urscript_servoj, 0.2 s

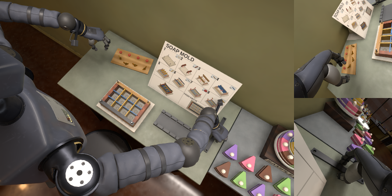R joints 69 28 -118 42 -118 59 -63, 626 -427 15, 1 0 -100, 22 -98 0, 29, tips 15 24 125, 24 69 125, 7 69 125, -10 40 66, -22 39 60. L joints 41 82 -62 123 62 -40 17, 440 301 202, 0 0 -100, -87 50 0, 37, tips 15 -21 125, 23 -72 126, 6 -73 125, -10 -40 66, -21 -39 60. Torso joints 879. Base. Camera 200 -334 1054, 25 28 -93, 75 -66 1
servoj([1.2014, 0.4900, -2.0679, 0.7383, -2.0516, 1.0353, -1.1012]) # right
rq_move(177) # right
set_thumb([0.015, 0.024, 0.125]) # right
set_index([0.024, 0.069, 0.125]) # right
set_middle([0.007, 0.069, 0.125]) # right
set_ring([-0.010, 0.040, 0.066]) # right
set_little([-0.022, 0.039, 0.060]) # right
servoj([0.7152, 1.4280, -1.0836, 2.1428, 1.0891, -0.6994, 0.2998]) # left
rq_move(158) # left
set_thumb([0.015, -0.021, 0.125]) # left
set_index([0.023, -0.072, 0.126]) # left
set_middle([0.006, -0.073, 0.125]) # left
set_ring([-0.010, -0.040, 0.066]) # left
set_little([-0.021, -0.039, 0.060]) # left
set_torso([0.879])
set_base([0.000, 0.000, 0.0000])

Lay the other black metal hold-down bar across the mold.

servoj([1.2003, 0.4886, -2.0681, 0.7355, -2.0517, 1.0349, -1.1020]) # right
rq_move(193) # right
set_thumb([0.015, 0.030, 0.125]) # right
set_index([0.024, 0.064, 0.125]) # right
set_middle([0.007, 0.064, 0.125]) # right
set_ring([-0.010, 0.040, 0.067]) # right
set_little([-0.021, 0.039, 0.060]) # right
servoj([0.7157, 1.4273, -1.0835, 2.1429, 1.0886, -0.7003, 0.3003]) # left
set_little([-0.022, -0.039, 0.059]) # left
set_base([0.000, 0.000, -0.0004])
